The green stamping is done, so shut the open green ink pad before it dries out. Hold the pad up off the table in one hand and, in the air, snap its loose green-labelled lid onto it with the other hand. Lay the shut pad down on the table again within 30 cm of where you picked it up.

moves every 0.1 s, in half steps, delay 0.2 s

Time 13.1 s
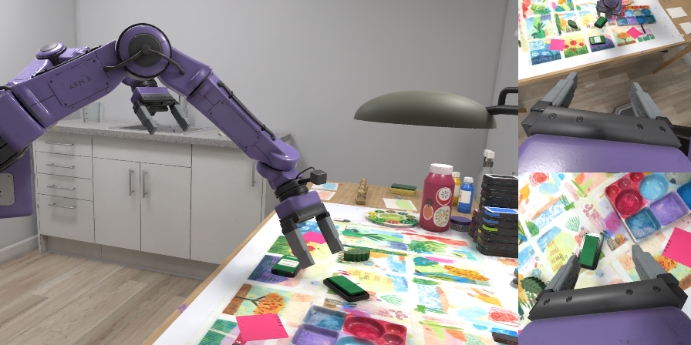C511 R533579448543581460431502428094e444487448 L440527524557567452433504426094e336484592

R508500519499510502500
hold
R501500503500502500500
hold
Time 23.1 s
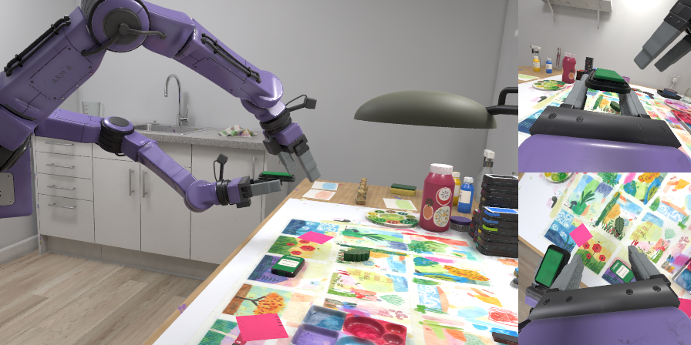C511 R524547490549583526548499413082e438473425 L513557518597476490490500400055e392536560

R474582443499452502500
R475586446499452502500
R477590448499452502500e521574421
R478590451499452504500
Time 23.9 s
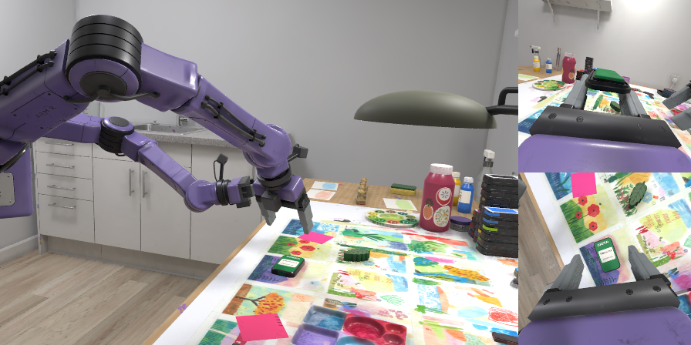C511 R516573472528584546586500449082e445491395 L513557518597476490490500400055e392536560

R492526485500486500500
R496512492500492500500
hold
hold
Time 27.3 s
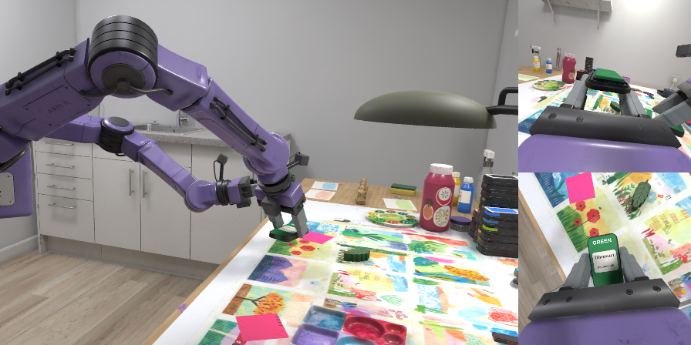C511 R518574481533585541578500437054e448490405 L513557518597476490490500400055e392536560

R496406532498550499500e445418587
R495408534498550499500
R494410538500550500500
R494416544500552500500
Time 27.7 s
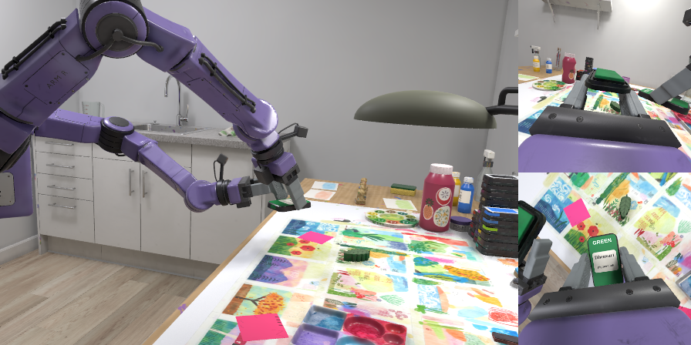C511 R518560485543585530557500418054e440475417 L513557518597476490490500400055e392536560

R492422552500552500500
R489430561498550499500
R485446573499550497500
R483462581501550498500e463510616
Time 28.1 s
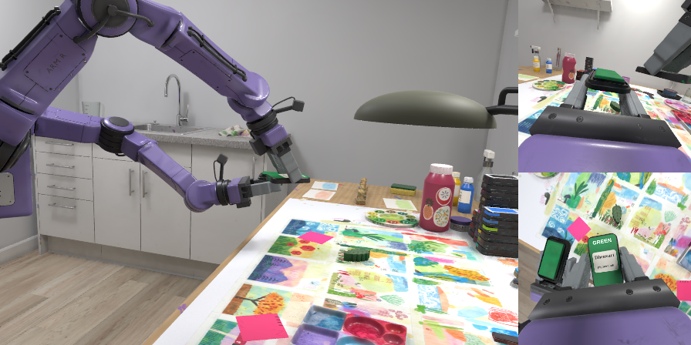C511 R517546492550585517532500405054e432467430 L513557518597476490490500400055e392536560

R483482587501550498500
R482496591500548500500
R480512590500536500500
R482520582500524500500
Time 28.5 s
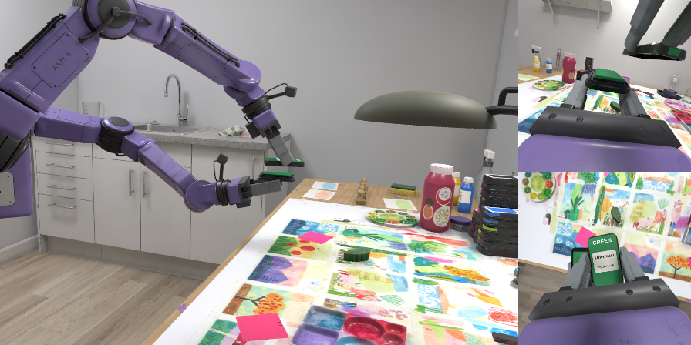C511 R515540503553585504508499400054e426468448 L513557518597476490490500400055e392536560

R485526560e509540545
R492526537e512528523
R496520518e510516507
R498514508e508508502
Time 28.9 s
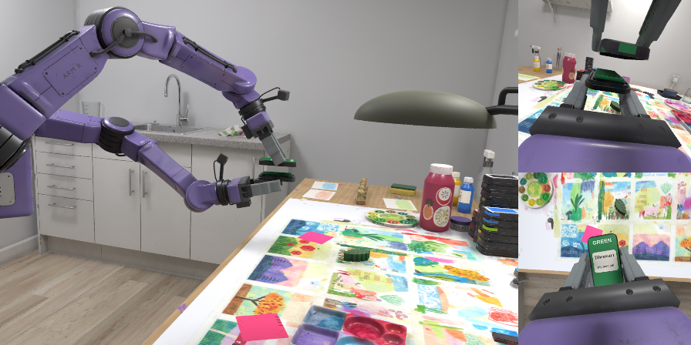C511 R512543517553585494491499400054e425476462 L513557518597476490490500400055e392536560

hold
hold
hold
hold
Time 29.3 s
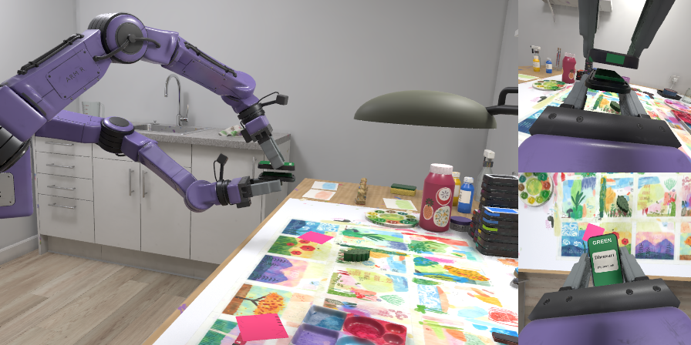C511 R512546518553585495491499400054e427478463 L513557518597476490490500400055e392536560

R503508499501500498500
R503514499
R503522499
R503524499
R501524498
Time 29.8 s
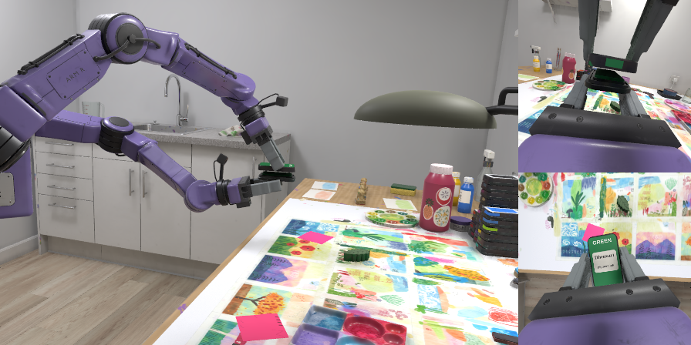C511 R512547518553584495491500400054e427478463 L513557518597476490490500400055e392536560

R500522500
R500524500
R500528500
R500528500
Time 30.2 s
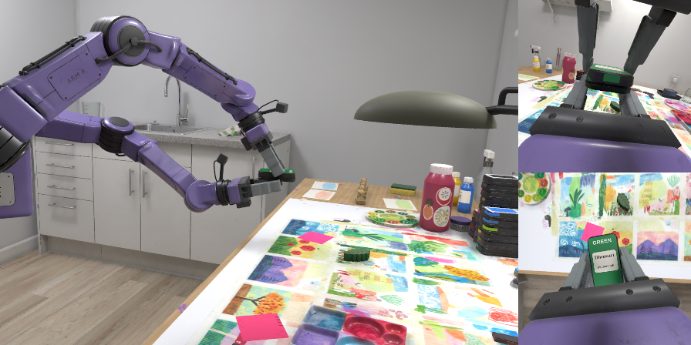C511 R512551518553584495491500400054e427479463 L513557518597476490490500400055e392536560

R498526499
R498524499
hold
hold
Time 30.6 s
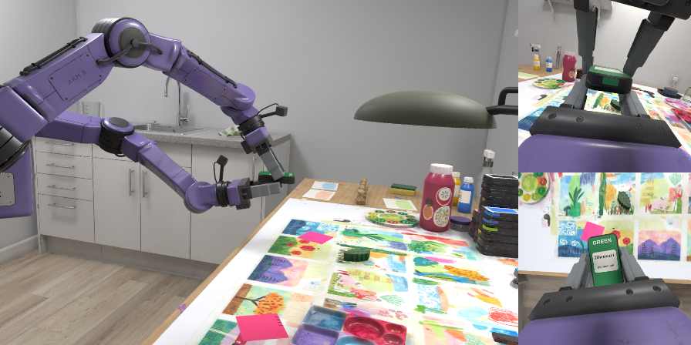C511 R512553518554584495491500400054e428479463 L513559518597477490490500400055e392537560

hold
R501506498
R501494498
R501490498
R498490499
R498494499
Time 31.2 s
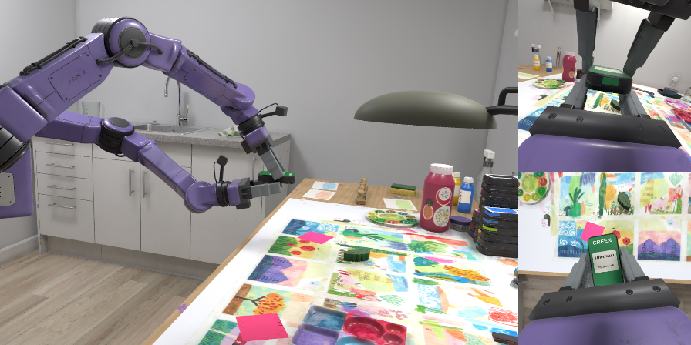C511 R512552518554584495491500400054e428479463 L513558518597477490490500400055e392537560

hold
hold
hold
hold
hold
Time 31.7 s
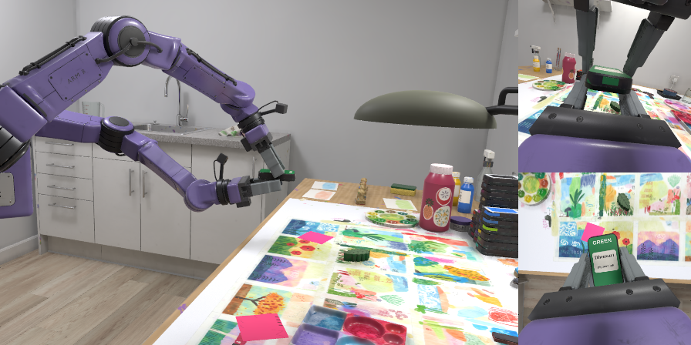C511 R512551518554584495491500400054e428479463 L513557518597476490490500400055e392536560

R498498499
hold
R498496499
hold
hold
L500502500500500500523
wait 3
R509498499 L494500500500500500516
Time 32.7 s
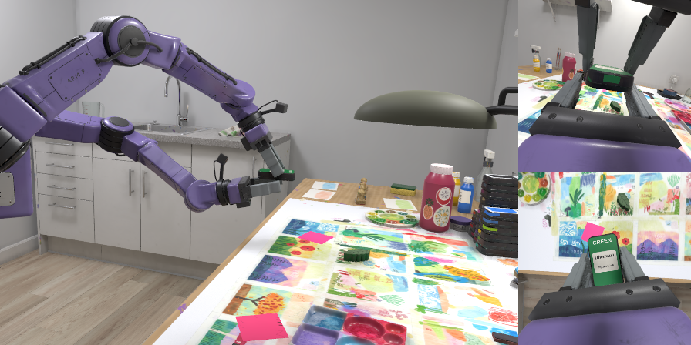C511 R512550518553584495491500400054e428479463 L513557518597476490490500400078e392536560

R524496497 L483500501
R552492489500506500500 L461502504
R584488481500516500500 L435504507
R599496458500526500500 L413506508
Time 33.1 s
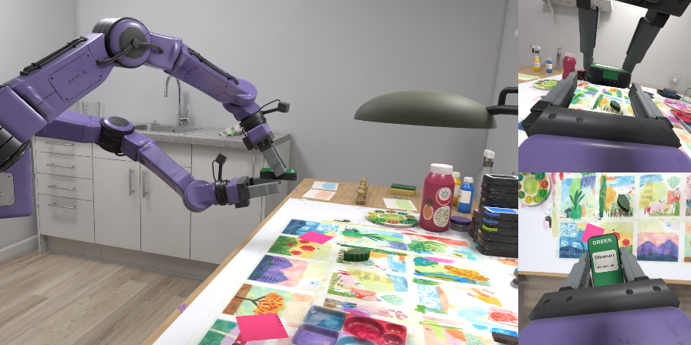C511 R514550518553584495491500400054e428479463 L511557518597476490490500400094e392536561

R596514428501532498500 L403506509
R578532399501536498500 L405506509
R557546380501538498500e529516476 L416504507
R541554370501538498500 L436502505
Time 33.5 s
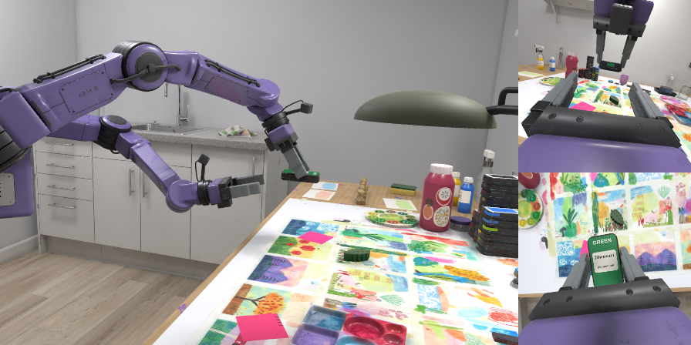C511 R529550511552585488477500403054e436490464 L499559520597476491490500400094e387536571

R532558367500538500500 L460502502
R528560366500538500500 L479502502
R526562366500538500500
R524564365500540500500
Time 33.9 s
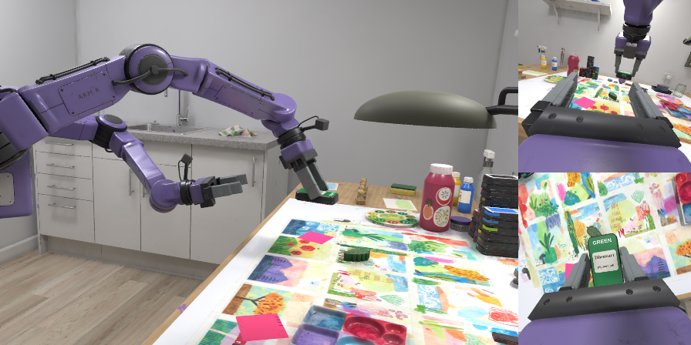C511 R536559491549584477457500410054e441492459 L489559521597476490490500400094e381536578

R524564367500540500500
R523564369498540499500e528530471
R522568371498538499500e530538472
R520574378498538499500e531550474
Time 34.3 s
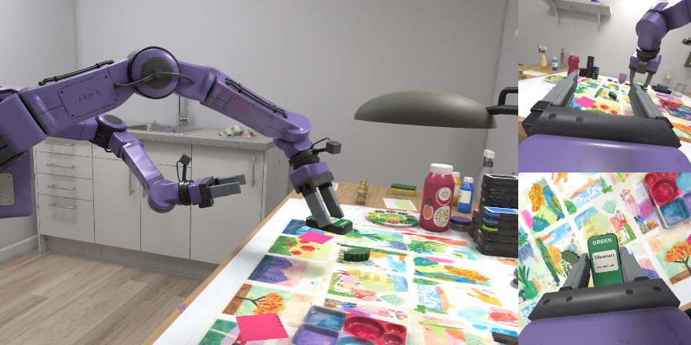C511 R540569469543585468439501421054e445493453 L488559521597476490490500400094e381536579

R518584390500534500500e533562475
R515586414500528500500
R509580444
R503564470
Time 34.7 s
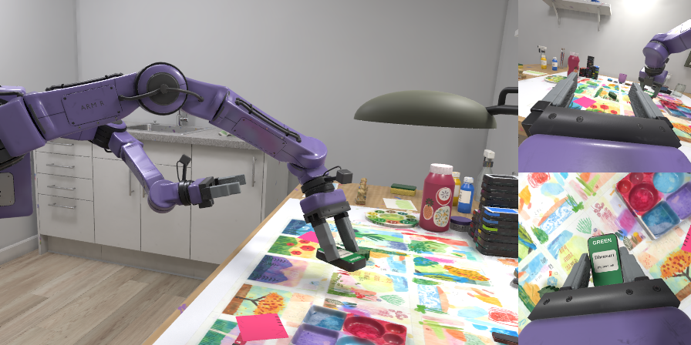C511 R543581450535584459424500435054e450501448 L488559521597476490490500400094e381536579

R500546485
R499528496
R500516500
hold
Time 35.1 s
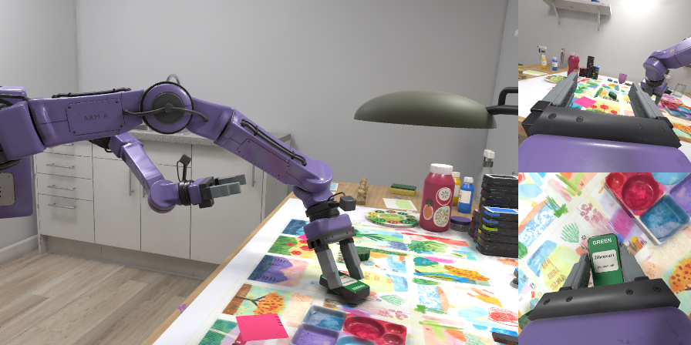C511 R544592445533584458421500439054e453509446 L488559521597476490490500400094e381536579

hold
hold
hold
R500500500500502500524
hold
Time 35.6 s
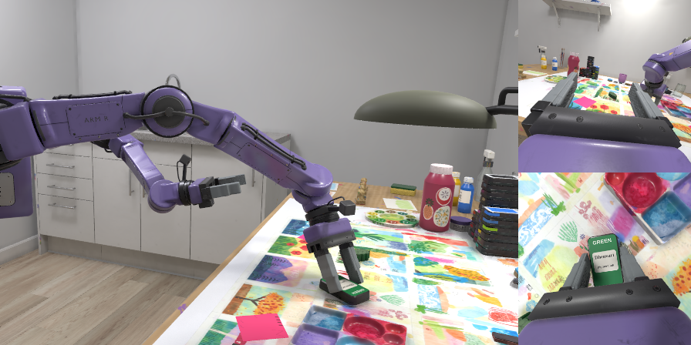C511 R544593445533584458421500439054e453510446 L488559521597476490490500400094e381536579

hold
R500500500500500500500
R497498501
R494488504
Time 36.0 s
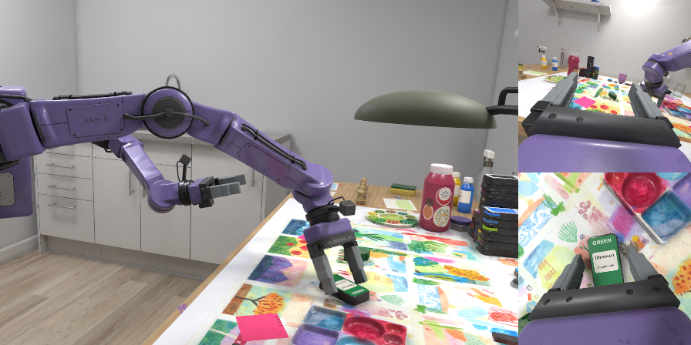C511 R544593445533584457420500440078e454511446 L488559521597476490490500400094e381536579

R490474512
R481450526
R471430537500500500516
R465412543
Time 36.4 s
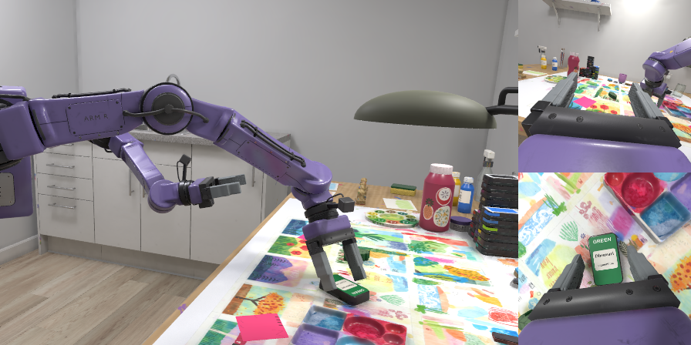C511 R543591446533584457421500439078e453509447 L488559521597476490490500400094e381536579

R463406545
R466416542
R473432533
R482454524
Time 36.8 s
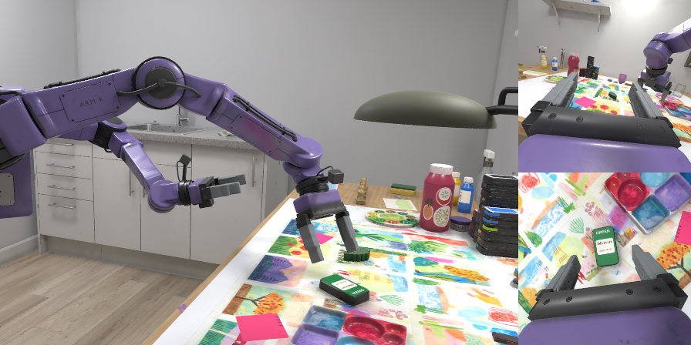C511 R538578453533584458421501439094e449498449 L488559521597476490490500400094e381536579

R489472513
hold
R497494503
hold
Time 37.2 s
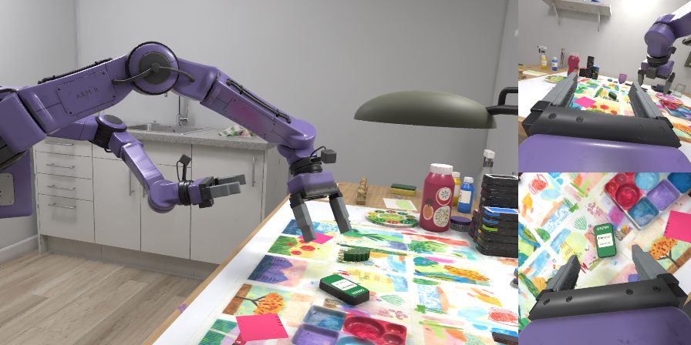C511 R535570456533584458421500439094e446492450 L488559521597476490490500400094e381537579

hold
hold
hold
hold
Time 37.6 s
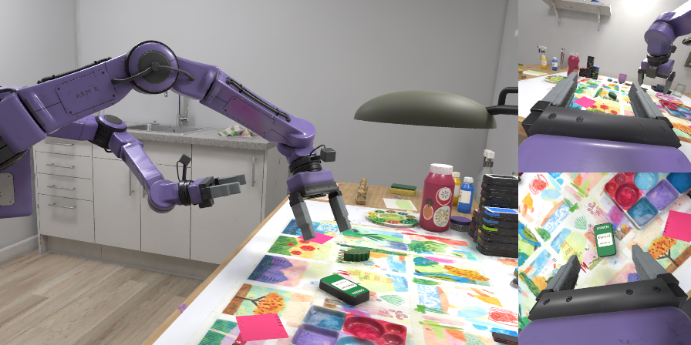C511 R535570457533584458421500439094e445491450 L488559521597476490490500400094e381536579

hold
hold
hold
hold
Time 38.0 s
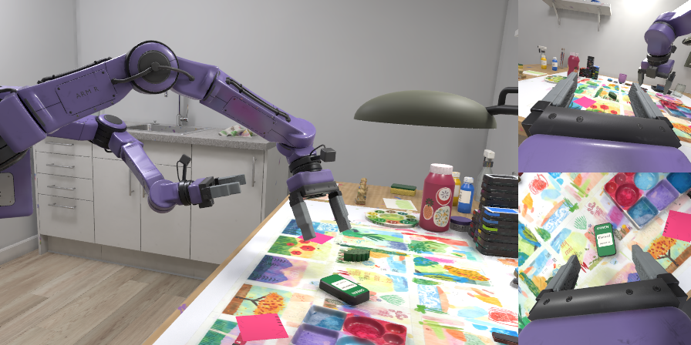C511 R535570457533584458421500439094e445491450 L488559521597476490490500400094e381536579

done
